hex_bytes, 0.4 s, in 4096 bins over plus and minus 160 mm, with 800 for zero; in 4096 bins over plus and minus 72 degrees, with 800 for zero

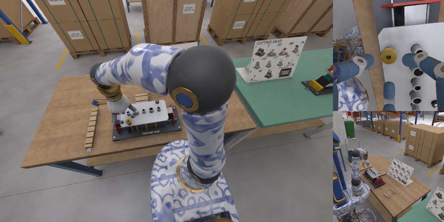R -199 509 304, 0 100 0, 43 0 90, 46, tips 0 -31 147, 27 15 146, -26 16 147. Base. Camera 714, 0 83 55, 100 0 0

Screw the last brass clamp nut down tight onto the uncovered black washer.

8028007F5800800800AD1800800800800800800800800800800828800
